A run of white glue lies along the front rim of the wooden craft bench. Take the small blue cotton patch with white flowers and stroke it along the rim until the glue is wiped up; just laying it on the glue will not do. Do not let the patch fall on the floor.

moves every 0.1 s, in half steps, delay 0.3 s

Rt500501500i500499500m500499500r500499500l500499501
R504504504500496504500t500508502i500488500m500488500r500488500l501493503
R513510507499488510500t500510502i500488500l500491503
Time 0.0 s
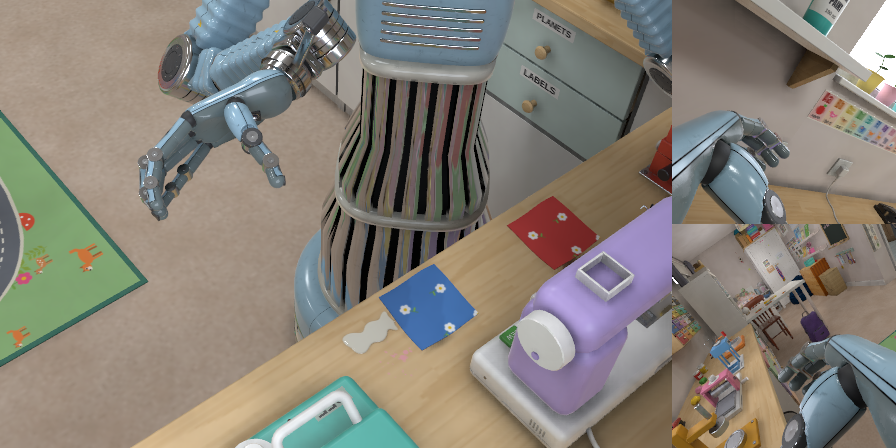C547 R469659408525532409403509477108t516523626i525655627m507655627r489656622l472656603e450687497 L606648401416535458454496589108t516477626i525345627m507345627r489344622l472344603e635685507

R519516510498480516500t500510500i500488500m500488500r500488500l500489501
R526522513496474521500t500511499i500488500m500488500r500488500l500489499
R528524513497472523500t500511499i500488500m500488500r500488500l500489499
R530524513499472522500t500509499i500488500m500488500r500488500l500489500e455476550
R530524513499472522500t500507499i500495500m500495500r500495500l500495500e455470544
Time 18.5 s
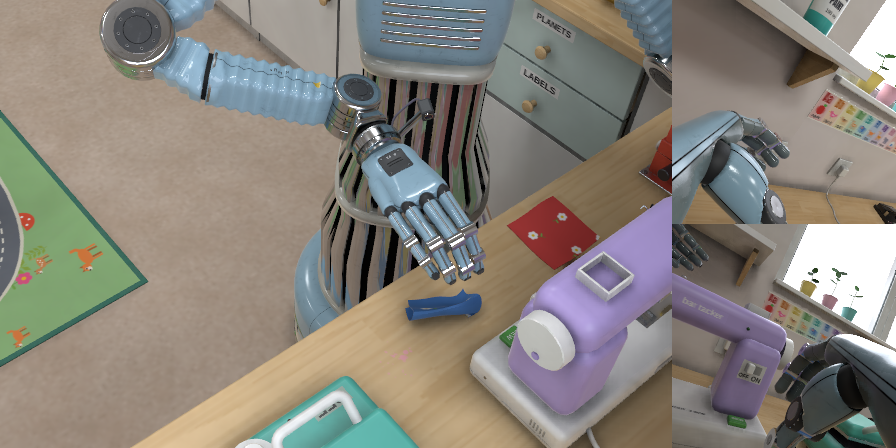C547 R538690415544582463524450417074t516544628i525635628m507635627r489635623l473637607e438654471 L606648401416535458454496589108t516477626i525345627m506345627r489344622l472344603e635686507

R495494505
hold
hold
hold
hold
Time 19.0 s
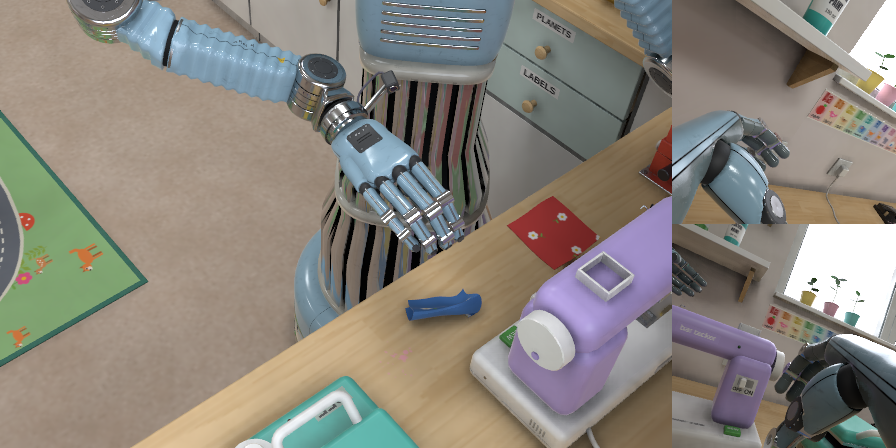C547 R532684420550580468528450418074t516544628i525635628m507635627r489635623l473637607e428645479 L606648401416535458454496589108t516477626i525345627m507345627r489344622l472344603e635685507

hold
hold
hold
R500500500500498500500
hold
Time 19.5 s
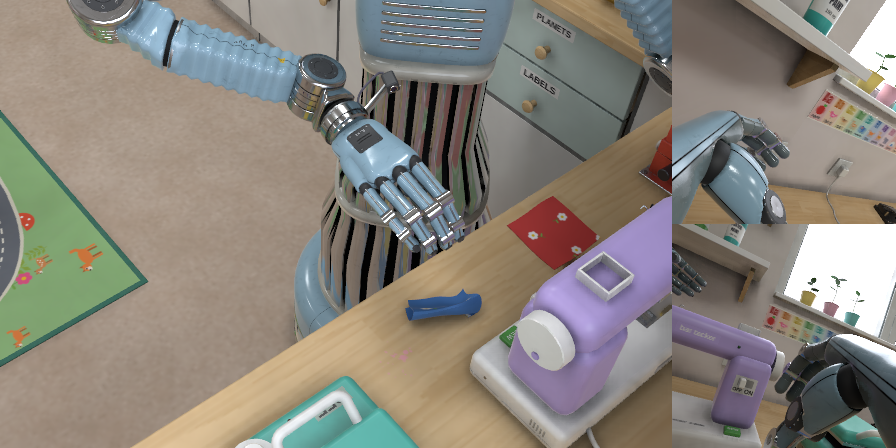C547 R532684420550580468528450418074t516544628i525635628m507635627r489635623l473637607e428645478 L606648401416535458454496589108t516477626i525345627m507345627r489344622l472344603e635685507

hold
hold
hold
hold
hold
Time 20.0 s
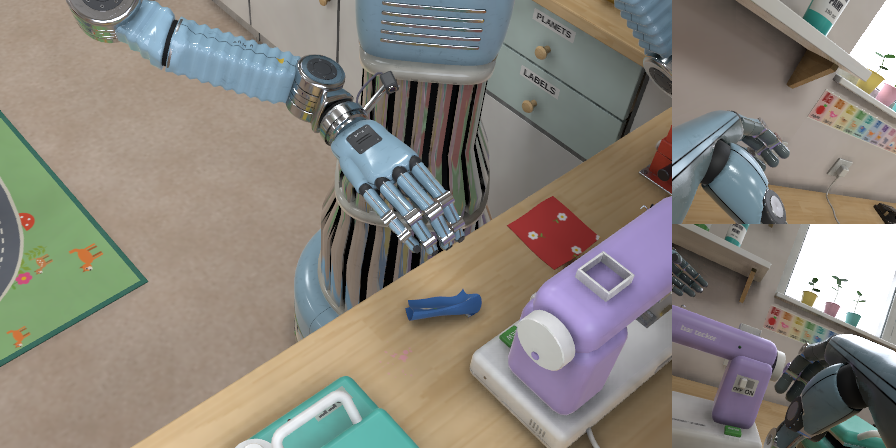C547 R532684420550580468528450418074t516544628i525635628m507635627r489635623l473637607e428645479 L606648401416535458454496589108t516477626i525345627m507345627r489344622l472344603e635685507

hold
hold
hold
hold
hold
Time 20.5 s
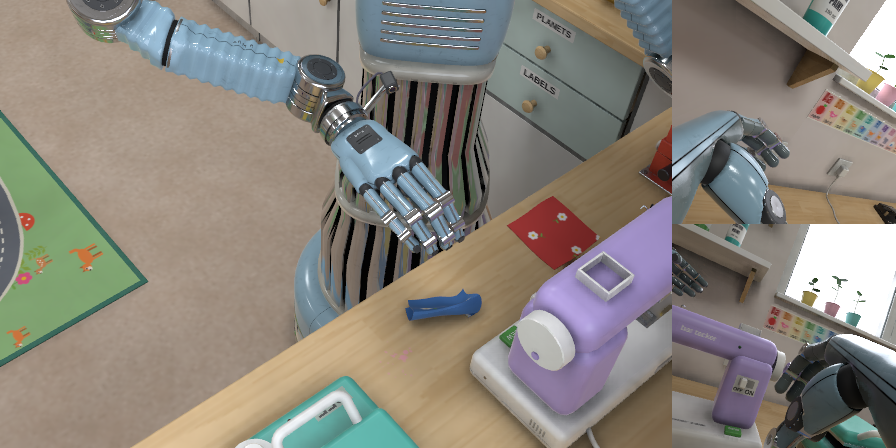C547 R532684420550580468528450418074t516544628i525635628m507635627r489635623l473637607e428645479 L606648401416535458454496589108t516477626i525345627m506345627r489344622l472344603e635685507

done
